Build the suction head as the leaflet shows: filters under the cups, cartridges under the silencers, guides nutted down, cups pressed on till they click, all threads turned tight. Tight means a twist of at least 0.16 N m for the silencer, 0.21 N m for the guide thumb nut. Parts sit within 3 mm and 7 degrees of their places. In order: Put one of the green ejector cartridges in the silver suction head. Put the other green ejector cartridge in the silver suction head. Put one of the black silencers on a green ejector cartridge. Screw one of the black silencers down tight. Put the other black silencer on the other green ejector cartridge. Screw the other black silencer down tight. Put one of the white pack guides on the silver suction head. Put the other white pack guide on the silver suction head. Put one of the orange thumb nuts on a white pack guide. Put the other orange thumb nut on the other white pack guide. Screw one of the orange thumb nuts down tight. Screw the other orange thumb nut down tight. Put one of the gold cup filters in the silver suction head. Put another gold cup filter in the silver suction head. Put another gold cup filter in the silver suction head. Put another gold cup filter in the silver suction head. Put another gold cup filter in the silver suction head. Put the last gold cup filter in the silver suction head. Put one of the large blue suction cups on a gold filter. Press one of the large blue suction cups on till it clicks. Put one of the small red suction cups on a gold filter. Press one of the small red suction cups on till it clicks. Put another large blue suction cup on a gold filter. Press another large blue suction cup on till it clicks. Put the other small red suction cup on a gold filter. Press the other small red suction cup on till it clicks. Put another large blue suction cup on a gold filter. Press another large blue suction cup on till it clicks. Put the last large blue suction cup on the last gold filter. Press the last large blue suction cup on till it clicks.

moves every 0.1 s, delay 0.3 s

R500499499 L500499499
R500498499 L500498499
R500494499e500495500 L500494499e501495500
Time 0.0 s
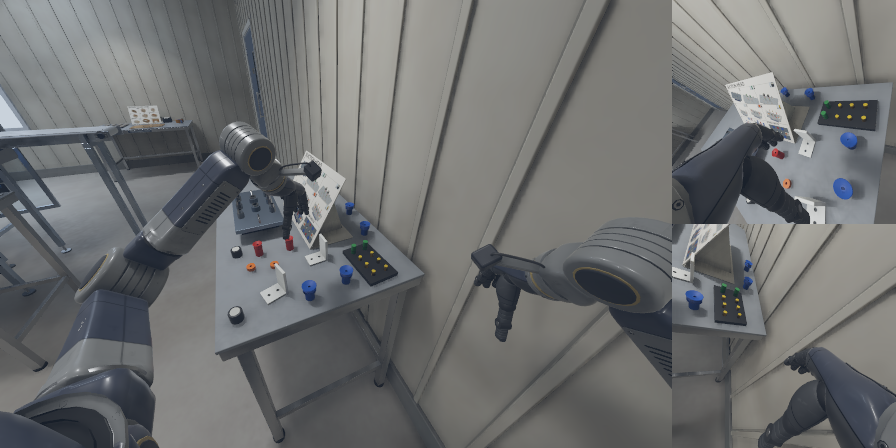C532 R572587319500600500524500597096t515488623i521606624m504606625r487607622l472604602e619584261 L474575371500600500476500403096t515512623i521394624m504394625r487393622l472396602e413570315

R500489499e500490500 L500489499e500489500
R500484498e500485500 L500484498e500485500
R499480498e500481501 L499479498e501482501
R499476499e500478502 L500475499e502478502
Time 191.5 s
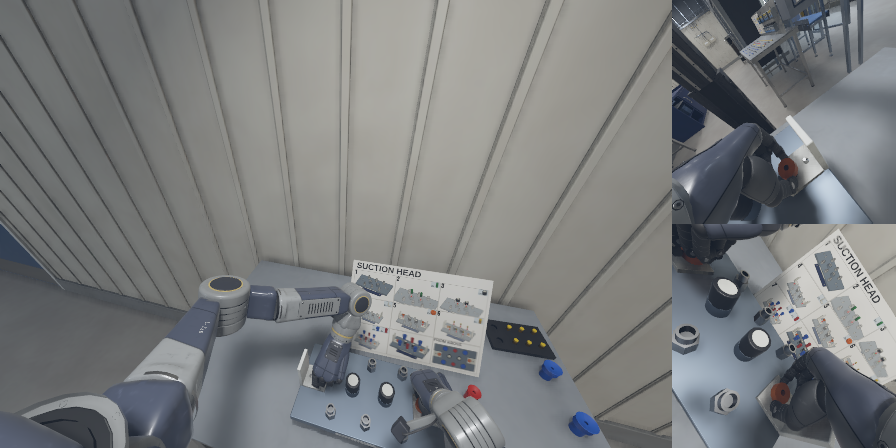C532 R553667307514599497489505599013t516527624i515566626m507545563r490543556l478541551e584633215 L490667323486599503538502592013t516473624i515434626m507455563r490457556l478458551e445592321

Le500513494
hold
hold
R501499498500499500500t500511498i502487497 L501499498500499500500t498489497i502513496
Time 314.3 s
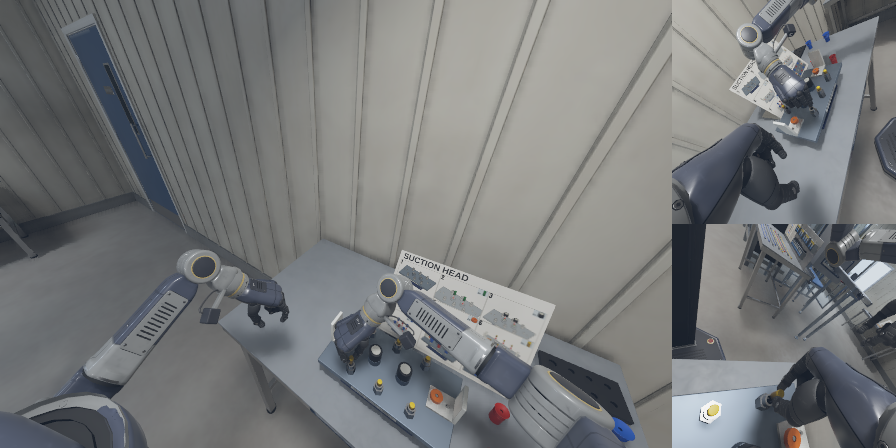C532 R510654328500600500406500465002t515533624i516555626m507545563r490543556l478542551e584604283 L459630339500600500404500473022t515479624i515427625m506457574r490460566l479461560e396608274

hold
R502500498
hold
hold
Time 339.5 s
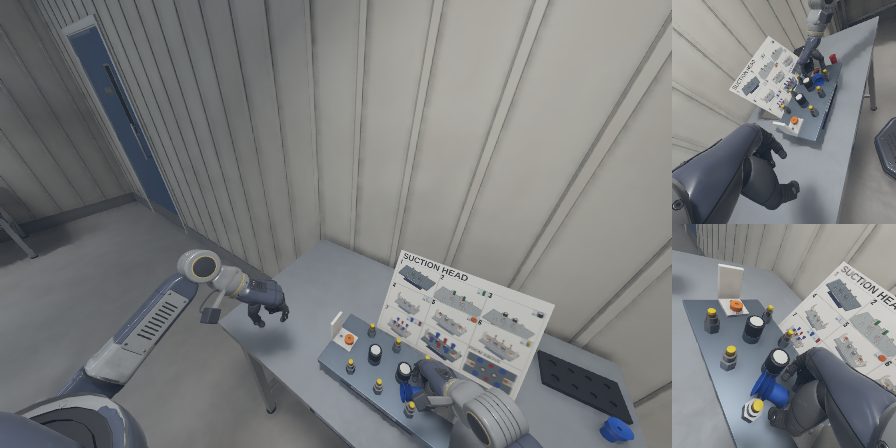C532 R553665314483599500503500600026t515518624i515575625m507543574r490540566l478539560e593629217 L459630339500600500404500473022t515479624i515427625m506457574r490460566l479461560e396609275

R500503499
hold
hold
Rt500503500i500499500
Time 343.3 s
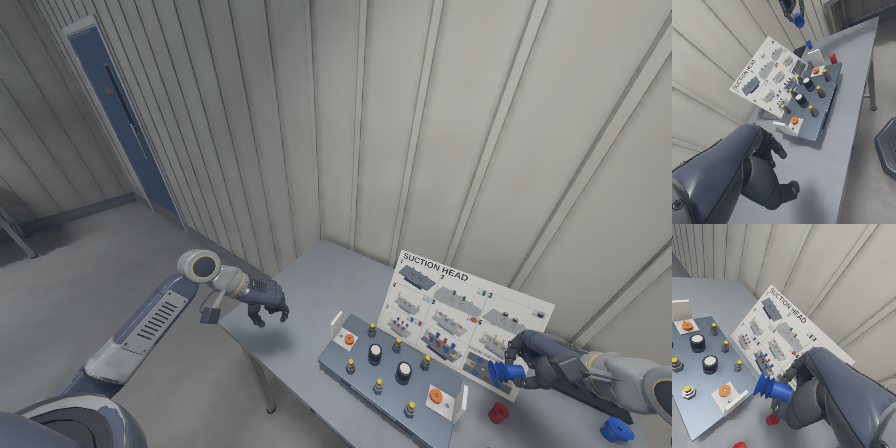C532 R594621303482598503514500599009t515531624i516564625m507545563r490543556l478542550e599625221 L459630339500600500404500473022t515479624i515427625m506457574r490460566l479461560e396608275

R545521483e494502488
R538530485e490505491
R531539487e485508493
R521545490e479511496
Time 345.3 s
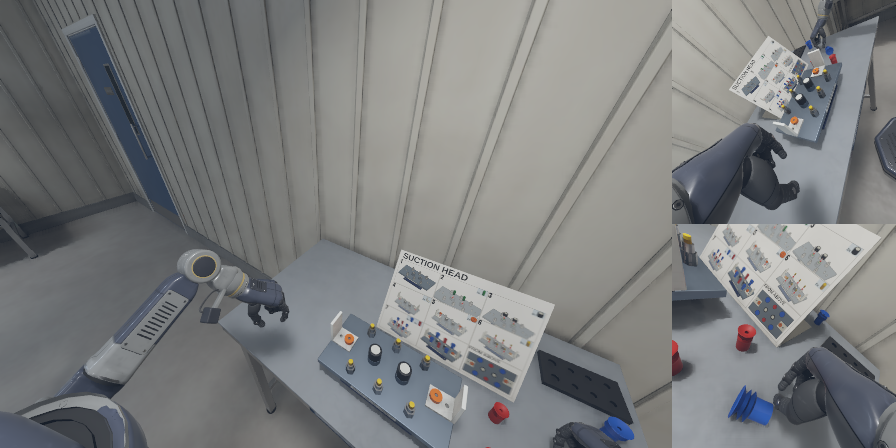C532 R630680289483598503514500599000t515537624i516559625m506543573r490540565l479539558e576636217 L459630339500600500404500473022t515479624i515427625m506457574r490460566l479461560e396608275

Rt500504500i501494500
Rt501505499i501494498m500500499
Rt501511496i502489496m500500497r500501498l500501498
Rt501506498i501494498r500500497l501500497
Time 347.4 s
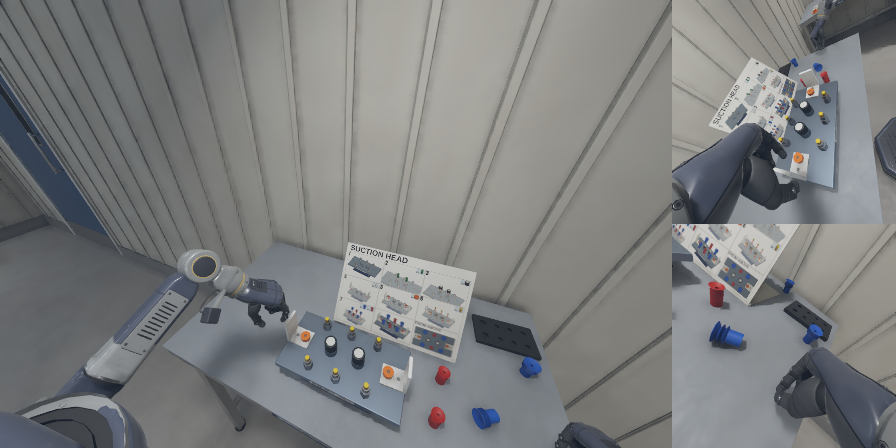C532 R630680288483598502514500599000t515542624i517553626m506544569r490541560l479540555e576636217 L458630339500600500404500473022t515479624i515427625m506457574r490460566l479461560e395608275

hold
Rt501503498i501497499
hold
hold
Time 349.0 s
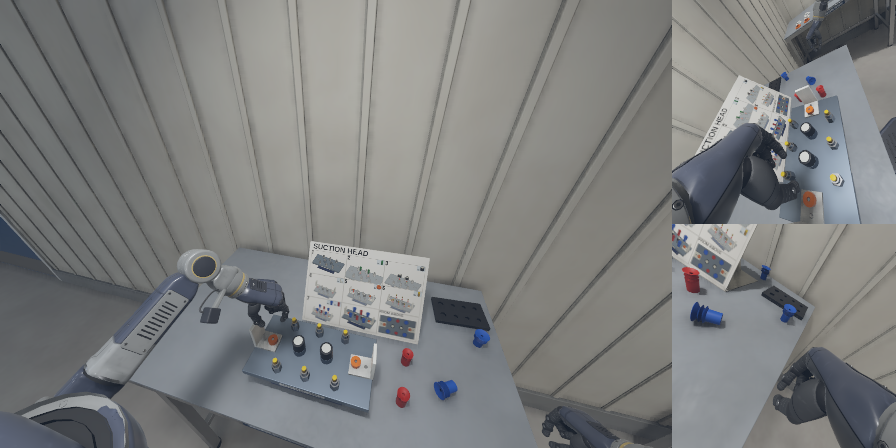C532 R625675300483598502514500599017t515525625i516570627m506544571r490540563l479539558e580636220 L459630339500600500404500473022t515479624i515427625m506457574r490460566l479461560e396608275

R479478544501500499500r500501501
R480479541502498496500e520489519
R481481538503496492500e517490518
R481482535504494488500i500499500
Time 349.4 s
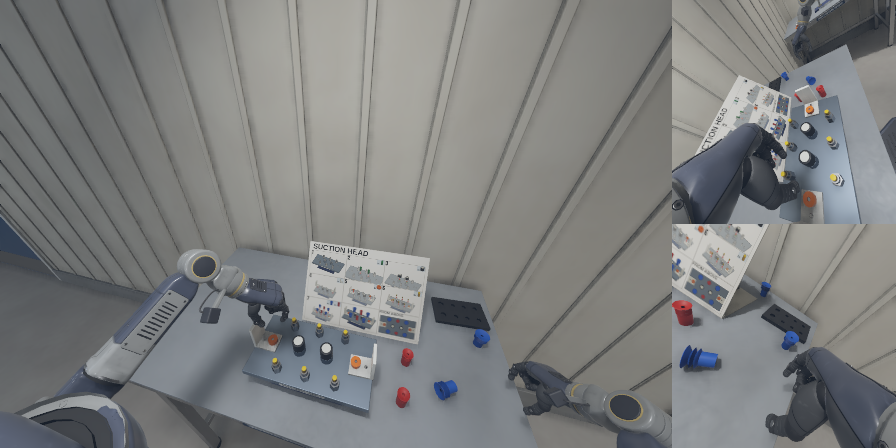C532 R616665319483598502514500599040t515509624i515584626m506543574r490539565l479539559e588632228 L459630339500600500404500473022t515479624i515427625m506457574r490460566l479461560e396608275

R480483533504493485500t500501500
R481483532504492483500
R479485530503492483500
R472491520503492483500
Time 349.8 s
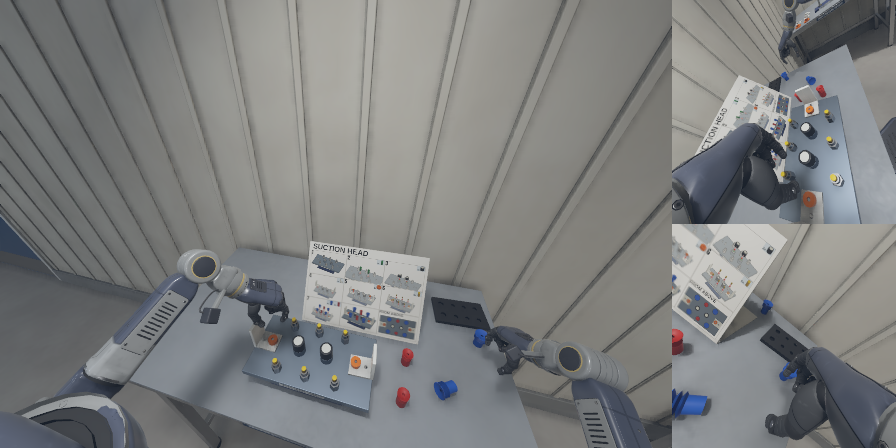C532 R608657337497600505506495600040t515509624i515584625m506544575r491540566l479539559e594628236 L459630339500600500404500473022t515479624i515427625m506457574r490460566l479461560e396608275

R466499508503492483500
R465508491502493483500
R468514478501493483500e477517479
R471517472500493483500e472518473
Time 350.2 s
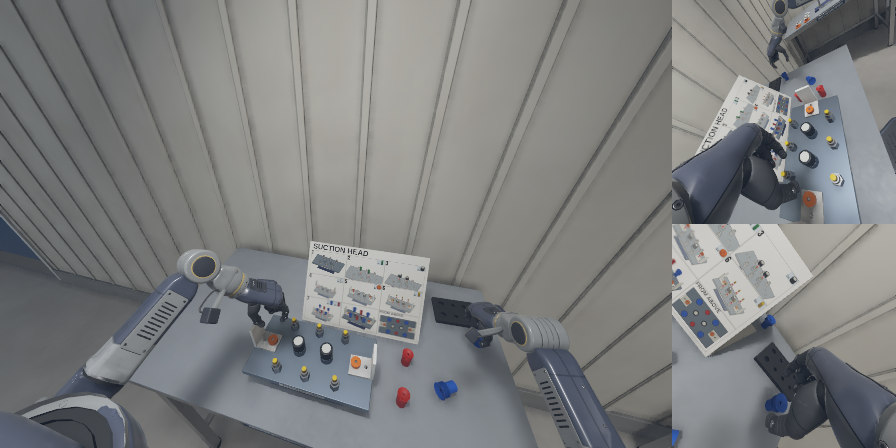C532 R597652348522597511492491599039t515510624i515584626m506544575r491540566l479539559e593627242 L459630339500600500404500473022t515479624i515427625m506457574r490460566l479461560e396608274

R473517472500493483500e466518472
R477516476499494485500e463515474
R482514479499495488500e461511477
R484513481499496489500e462508477
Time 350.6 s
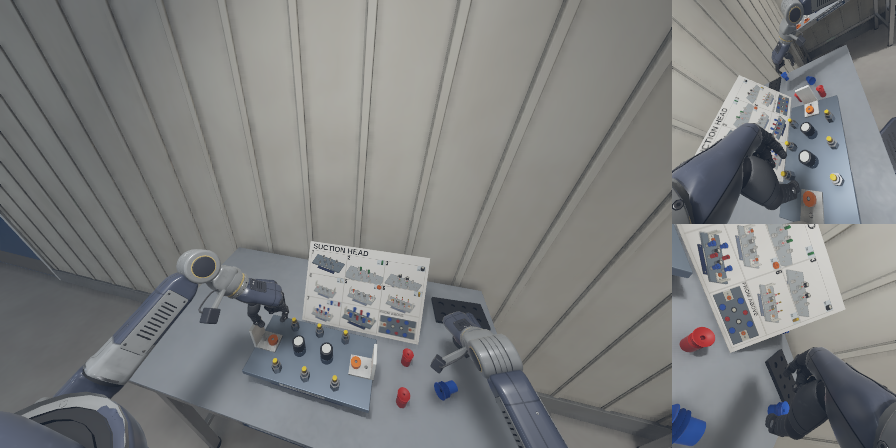C532 R585658339545588516479493598039t515510624i515584626m506544575r491540566l479539559e580636231 L459630339500600500404500473022t515479624i515427625m506457574r490460566l479461560e396608275

R489511484500498492500e479503482
R494510486500499496500e506498487
R497512485e526494490
R497513485499499499500e530492492
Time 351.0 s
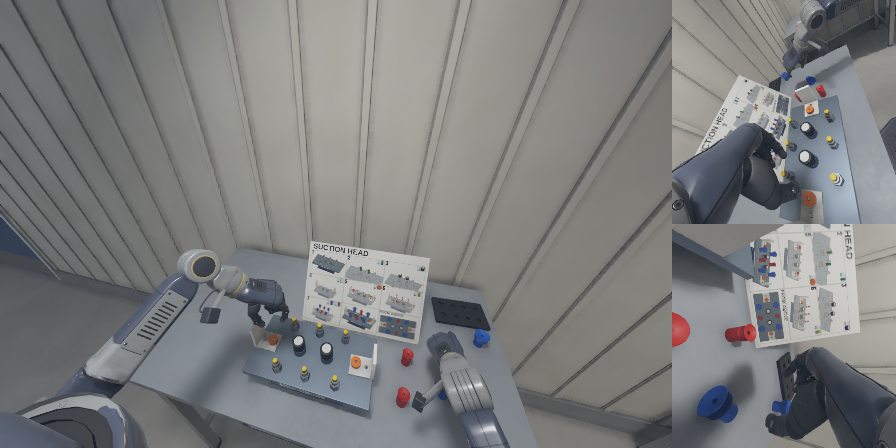C532 R578663332558580519472498596039t515510624i515584626m506544575r491540566l479539559e567639223 L459630339500600500404500473022t515479624i515427625m506457574r490460566l479461560e396608275

R497513486e525492494
R497515487e520493495
R499520488e520492496
R501519491e518493499
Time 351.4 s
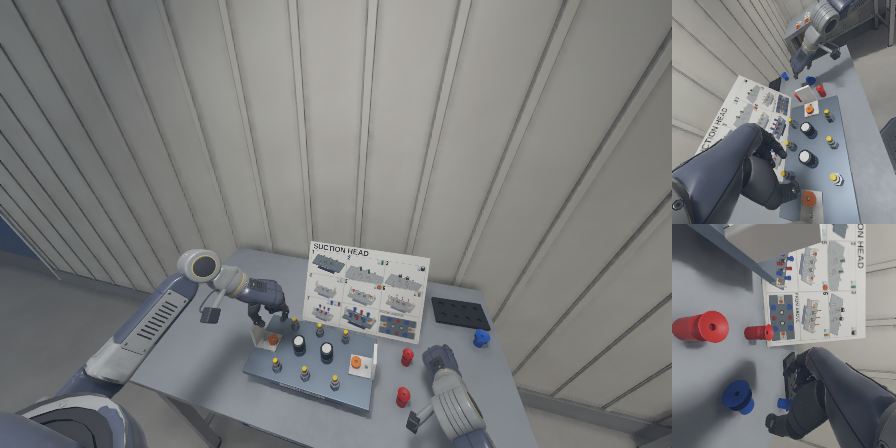C532 R575668326561577519470499595039t515510624i515584626m506544575r491540566l479539559e575637218 L459630339500600500404500473022t515479624i515427625m506457574r490460566l479461560e396608275

R502511495
R501503498
hold
hold
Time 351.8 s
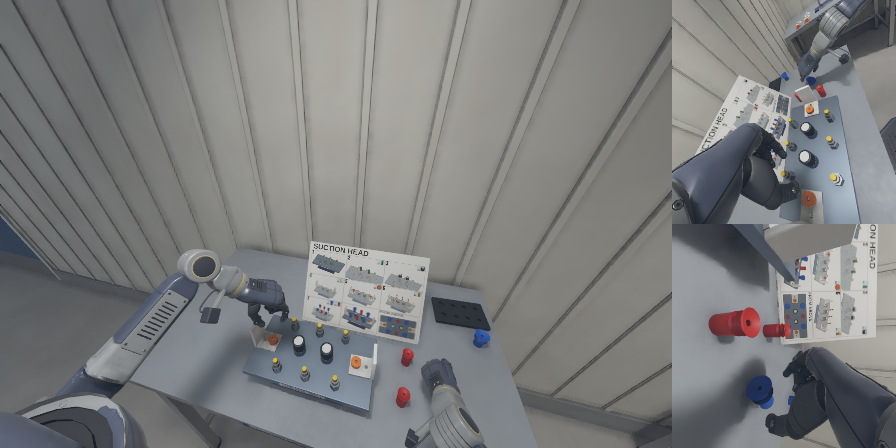C532 R575676321561577519470500595039t515510624i515584626m506544575r491540566l479539559e585633216 L459630339500600500404500473022t515479624i515427625m506457574r490460566l479461560e396608275

R500500499
R500502500
R500504500
R500505500500499499500
R500505500
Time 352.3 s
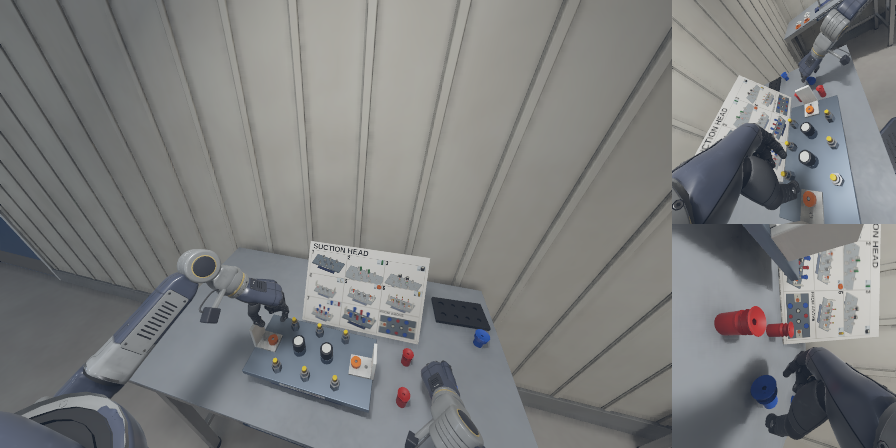C532 R575677322561577519470500595039t515510624i515584626m506544575r491540566l479539559e585633216 L459630339500600500404500473022t515479624i515427625m506457574r490460566l479461560e396608275

R500505499
R500505499
R500505499
R500505499
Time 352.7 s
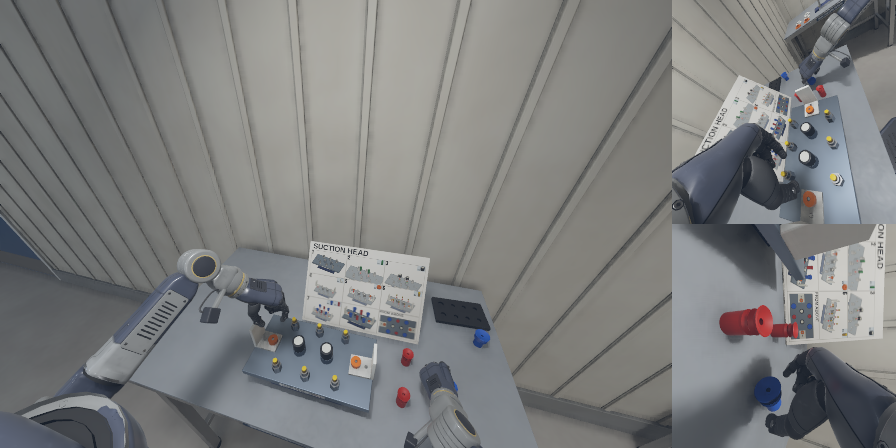C532 R575680322562576519469500595039t515510624i515584626m506544575r491540566l479539559e584633216 L459630339500600500404500473022t515479624i515427625m506457574r490460566l479461560e396608275

R500505499
R500505499
R500505499
R500505499
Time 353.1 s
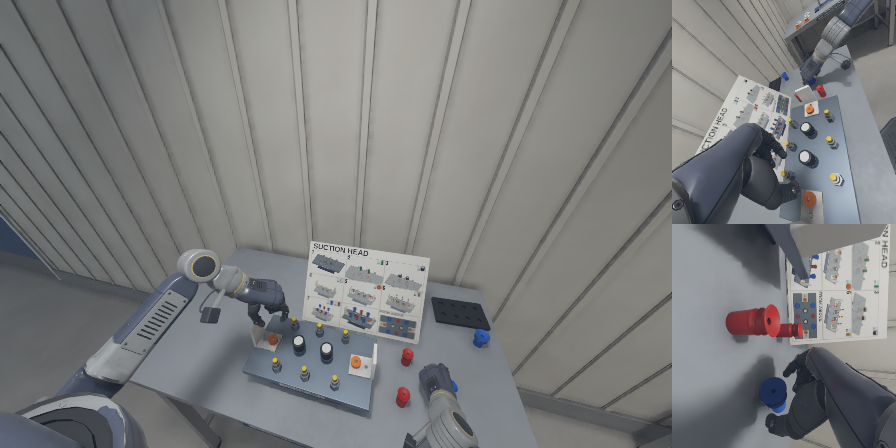C532 R575682322562576519470500595039t515510624i515584626m506544575r491540566l479539559e584634217 L459630339500600500404500473022t515479624i515427625m506457574r490460566l479461560e396608275

hold
hold
hold
Rt500505500i500495500
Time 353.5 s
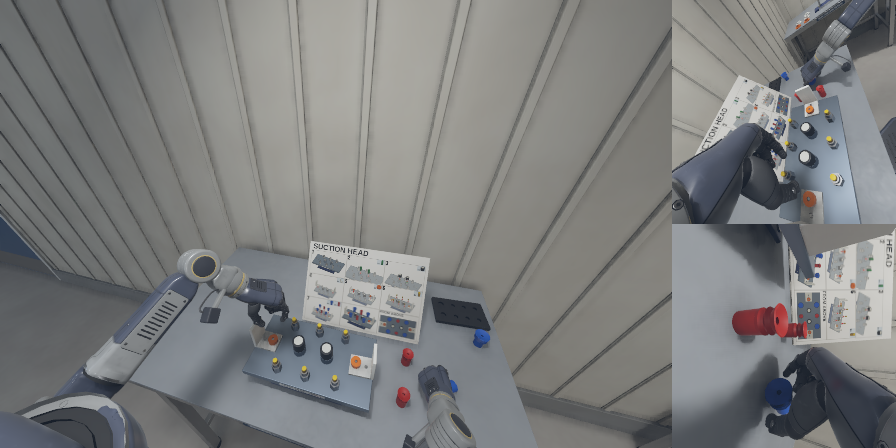C532 R575684322562576519470500595039t515510624i515584626m506544575r491540566l479539559e584634217 L459630339500600500404500473022t515479624i515427625m506457574r490460566l479461560e396608275

hold
Ri500495500
Rt500504500i500495500
Ri500495500
Rt500503500i500495500
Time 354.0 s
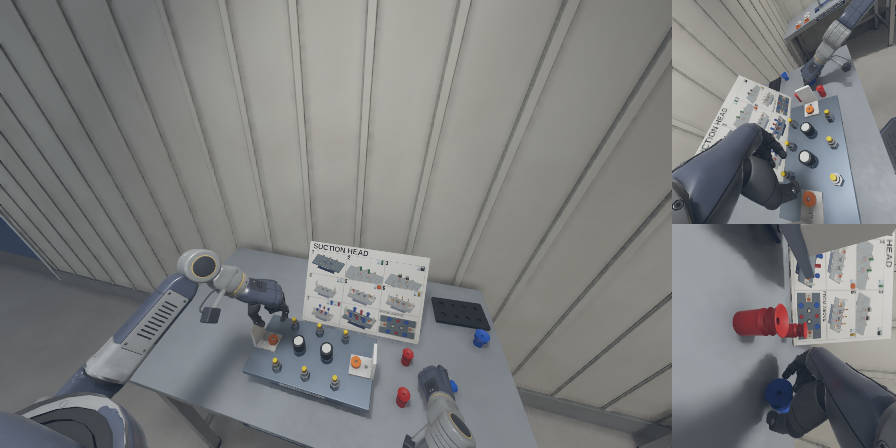C532 R575684322562576519469500595032t515514624i515579626m506544575r491540566l479539559e584634217 L459630339500600500404500473022t515479624i515427625m506457574r490460566l479461560e396608275

Rt500504500i500494500
Rt500504500i500494500
Rt500500501i500499500
Rt500503500i500495499m500500499
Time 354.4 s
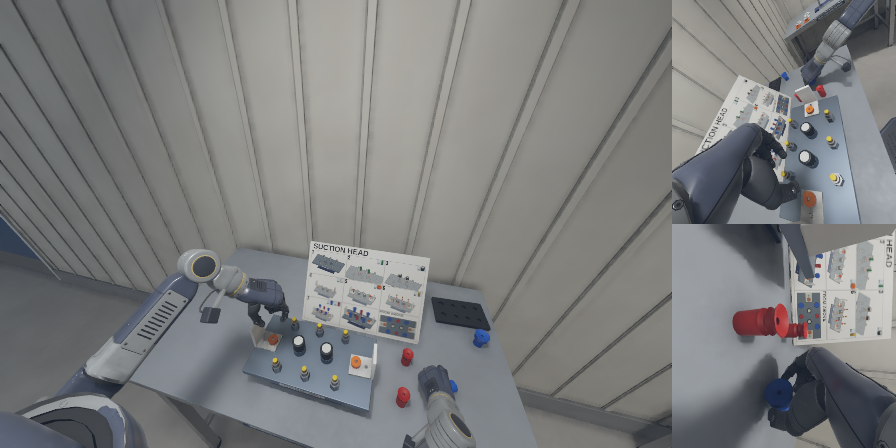C532 R575684322562576519469500595026t515518624i515573626m506543574r491540566l479539559e584634217 L459630339500600500404500473022t515479624i515427625m506457574r490460566l479461560e396608275

Rt501508499i501491498m500500497r500500497l500501498
Rt501509498l501500497
R501498499t501510498i501490498m500500497r500500497l501501497
R501496499m500500497r500500497l501501498
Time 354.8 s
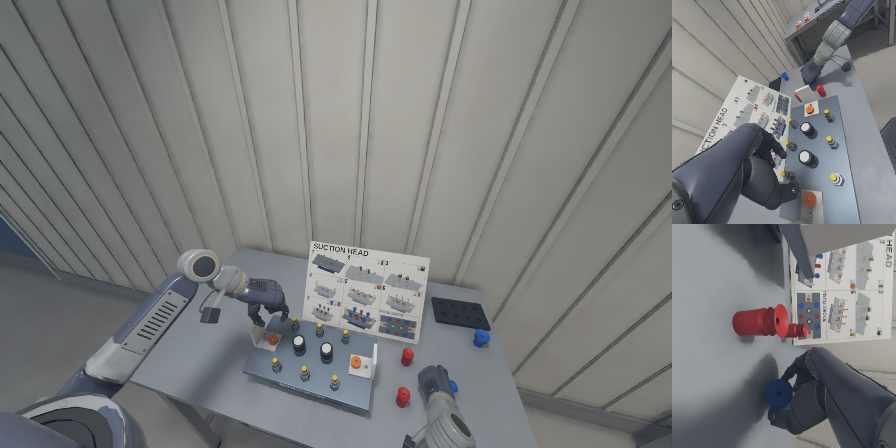C532 R575684322562576519469500595024t515519625i515571625m506543573r491540565l479539559e584634217 L459630339500600500404500473022t515479624i515427625m506457574r490460566l479461560e396608275

R500493499m500500497l500500498
R500490498m500500497r499500497l500500498
R501484498
R501479499500500502500t500508499m500500497r500501497l500501498
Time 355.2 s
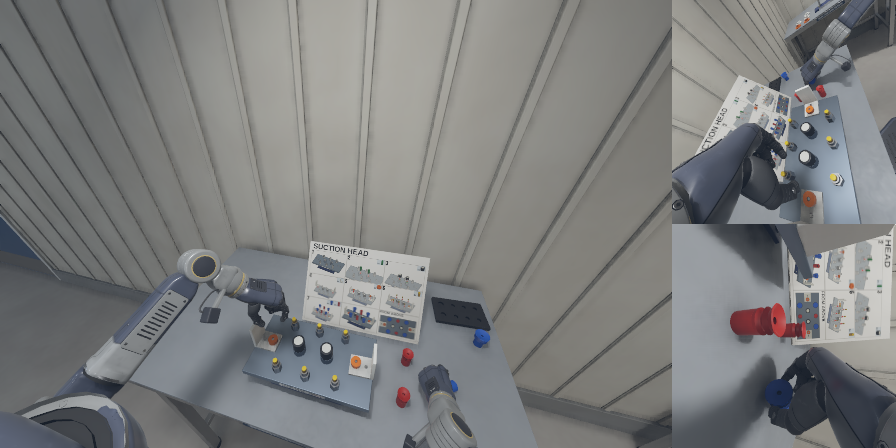C532 R575682322562576520469500595021t515521624i515570625m506544569r491540561l479540555e584634217 L459630339500600500404500473022t515479624i515427625m506457574r490460566l479461560e396608275

R502483500499501508500
R502490500497501514500m500500497r500501498l500501498e503498499
R503493499496501517500e505497499
R504494499497501518500
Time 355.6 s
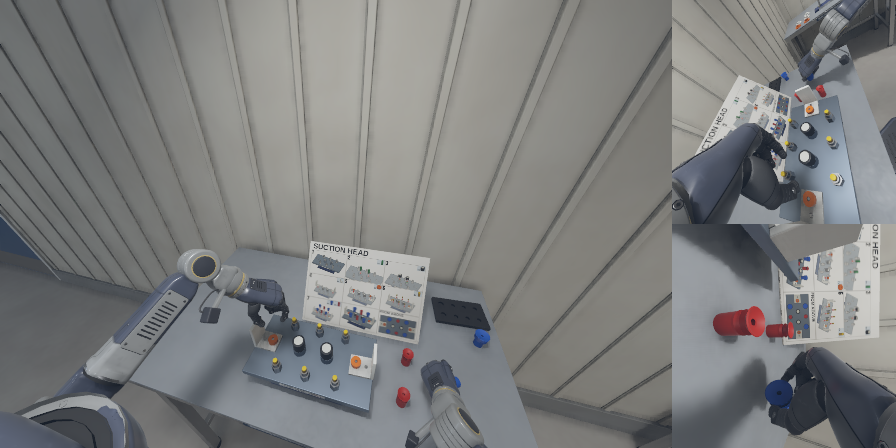C532 R575675322557580519470499595020t515521624i515569625m506544566r490541558l479541553e586633217 L459630339500600500404500473022t515479624i515427625m506457574r490460566l479461560e396608275

R504494500497501518500m500501499r500501499l500501499
R504494500496501518500
R504495500496501519500
R504495500496501519500i501493499m500501499r499501499
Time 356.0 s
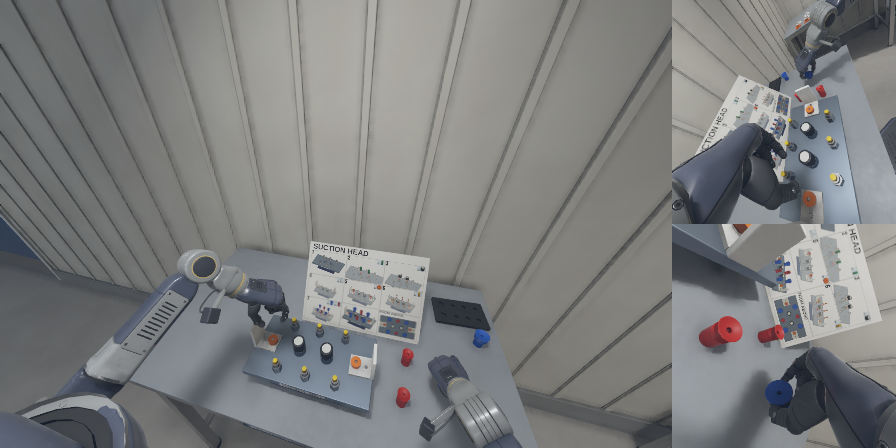C532 R575673322535593513472497596020t515521624i515569625m506544564r490541557l478542552e590631217 L459630339500600500404500473022t515479624i515427625m506457574r490460566l479461560e396608275

R504495500496501518500
R504495499496501518500
R505496499496501518500
R505496500496501518500
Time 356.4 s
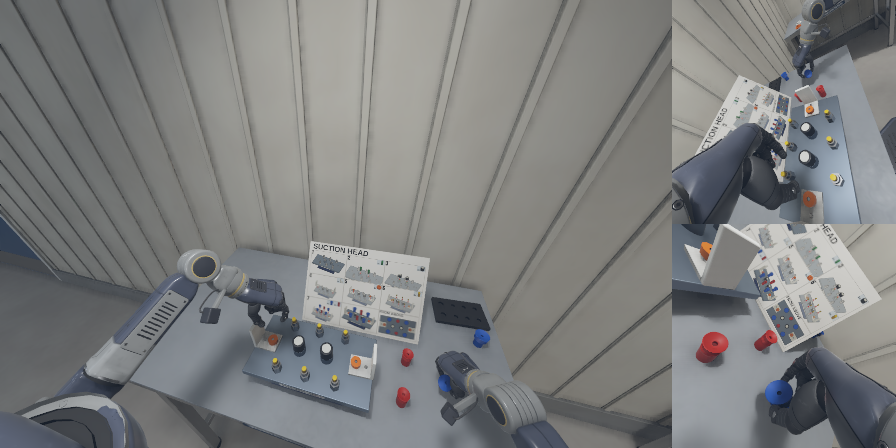C532 R576672322511599507474496596020t515522624i515569625m506545563r490542556l478542551e595628218 L459630339500600500404500473022t515479624i515427625m506457574r490460566l479461560e396608275

R505497501496502518500
R506498501495502518500
R506499500495501518500
R507500500496501518500
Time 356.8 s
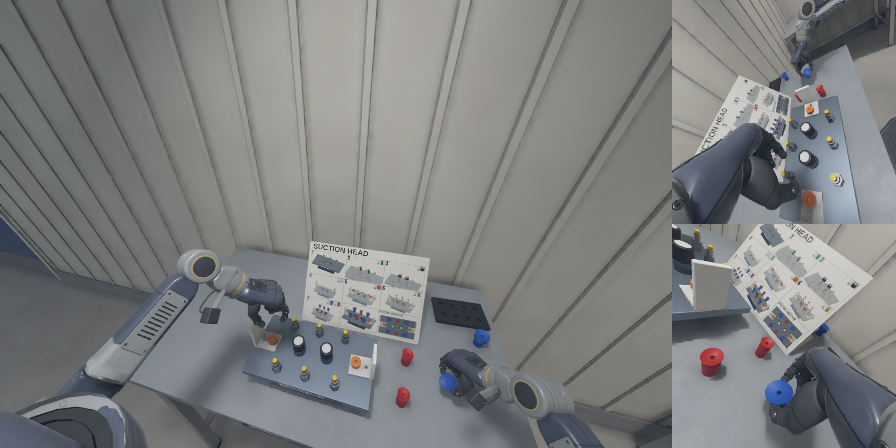C532 R577670323481598500477496597021t515522624i515568625m506545562r490542556l478542551e601624220 L459630339500600500404500473022t515479624i515427625m506457574r490460566l479461560e396608275

R507501500496501518500
R506502500495501518500
R505503500495501518500
R505504500495501517500
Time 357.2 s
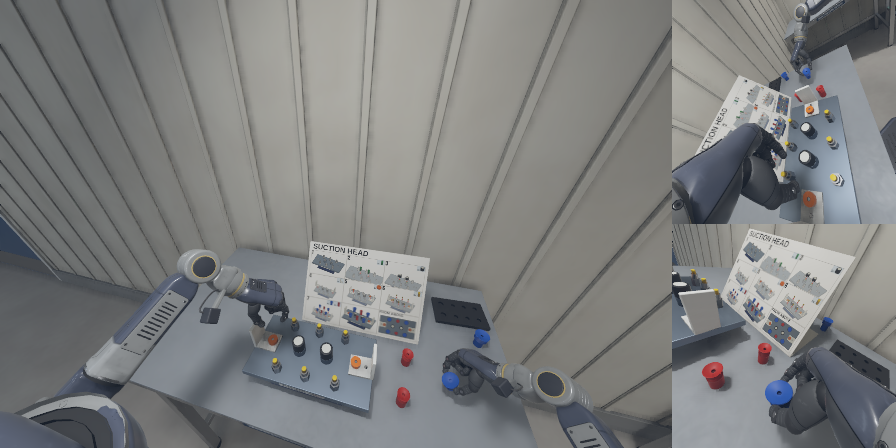C532 R579670323455589493480497598020t515522624i515568625m506545562r490542556l478542551e602623224 L459630339500600500404500473022t515479624i515427625m506457574r490460566l479461560e396608275

R504507500496501513500
R502509500498501509500
R500506499499500504500
hold
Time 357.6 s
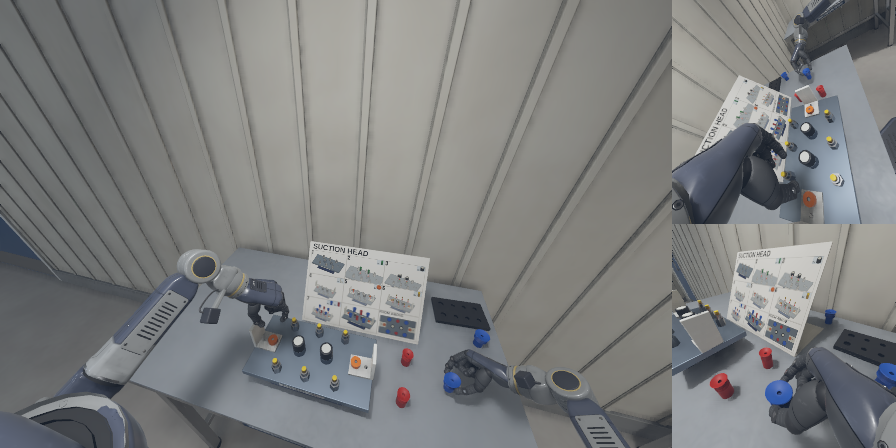C532 R581672323434574488482500598020t515522624i515568625m506545562r490542556l478542551e602623230 L459630339500600500404500473022t515479624i515427625m506457574r490460566l479461560e396608275

hold
R500500499
hold
R500501499
R500503499499500500500
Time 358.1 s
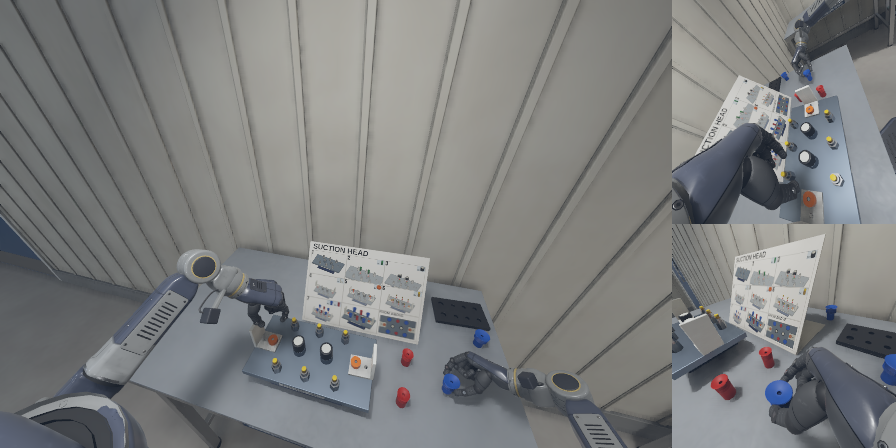C532 R581673323432572487481500598020t515522624i515568625m506545562r490542556l478542551e602623232 L459630339500600500404500473022t515479624i515427625m506457574r490460566l479461560e396608275

R500504499
R500504499499500499500
R499505499
R499505499
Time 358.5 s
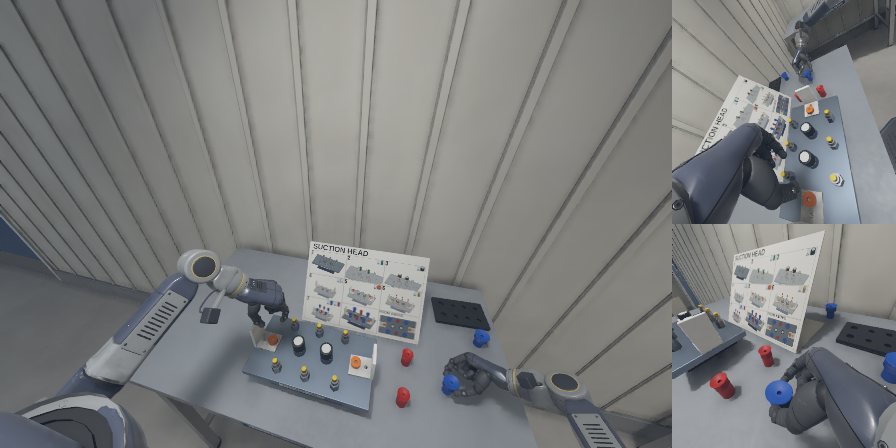C532 R581674323432572486482501598020t515522624i515568625m506545562r490542556l478542551e602623232 L459630339500600500404500473022t515479624i515427625m506457574r490460566l479461560e396608275

R500505499
R500504499
R500504499
R500504499
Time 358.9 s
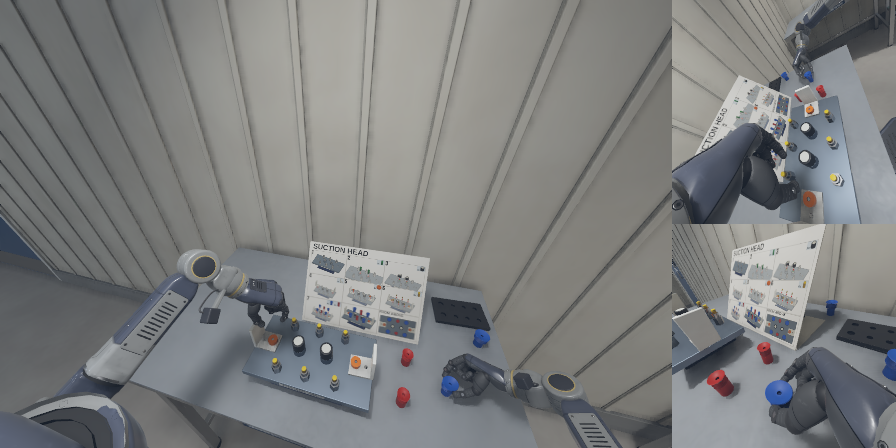C532 R581677323432572486482502598020t515522624i515568625m506545562r490542556l478542551e601624233 L459630339500600500404500473022t515479624i515427625m506457574r490460566l479461560e396608275

R500503499
hold
hold
Rt500506499i500495499
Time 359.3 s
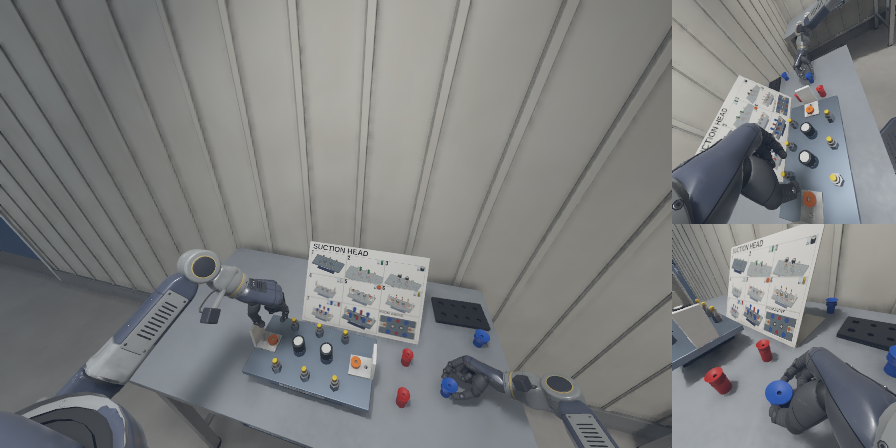C532 R581679323432572486482502598020t515522624i515568625m506545562r490542556l478542551e601624234 L459630339500600500404500473022t515479624i515427625m506457574r490460566l479461560e396608275

Rt500502500i500498500
Rt500499500i500501500
Rt500498500i500502500
Rt500497500i500503500
Rt500496500i500504500
Rt500491500i500511500m500499505r500500503l501498503
R499498499i500510500m500498507r500499503l501497504
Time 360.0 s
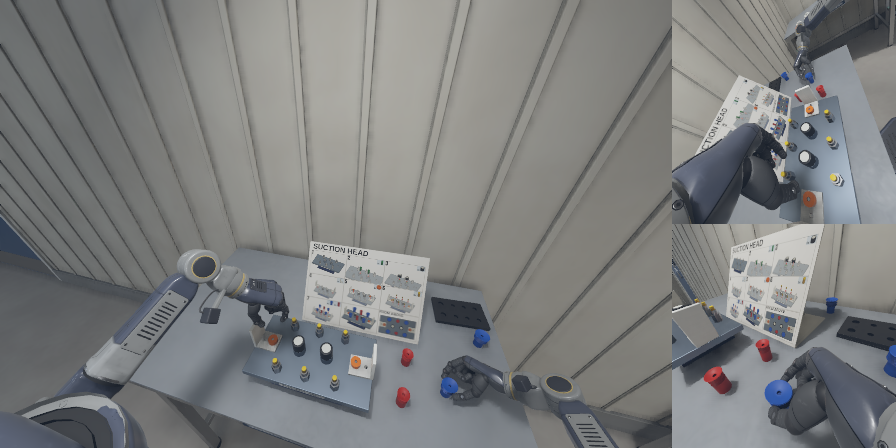C532 R581679323432572486482502598024t515519624i515571625m506545562r490542556l478542551e601624234 L459630339500600500404500473022t515479624i515427625m506457574r490460566l479461560e396608275

R499494499501500499500t500496500m500498507r500498507l500499503e504498497
R499490498503498496500m500500506r500500504l501498503
R499491498505495492500m500500505r500500503l501498503
R498494498507493489500r500500502l501498503
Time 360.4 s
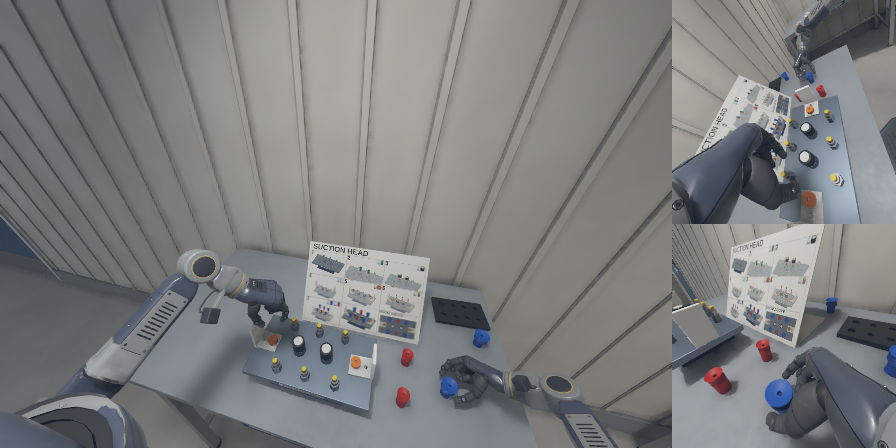C532 R580678323433573486481501598037t515511624i515581626m506543569r490541560l478540554e601624233 L459630339500600500404500473022t515479624i515427625m506457574r490460566l479461560e396608275

R498496498509492487500r500500502l500500502
R497496499509492487500r500500502
R497496498508491487500r500500502l500501501
R498496498507491487500l500501501
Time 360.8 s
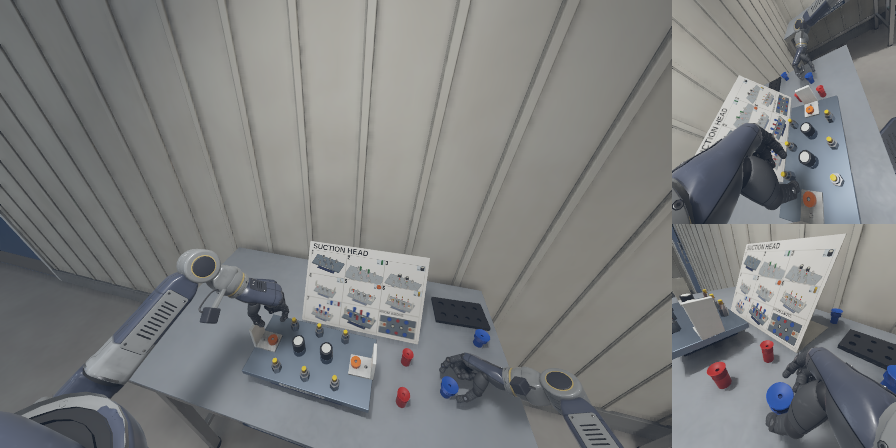C532 R580675323446584489472495596037t515511624i515582626m506543574r490541564l479538558e602623230 L459630339500600500404500473022t515479624i515427625m506457574r490460566l479461560e396608275

R498497499506491487500r500499501
R498497499506491487500
R497497498506490487500e506494499
R497496498506490486500
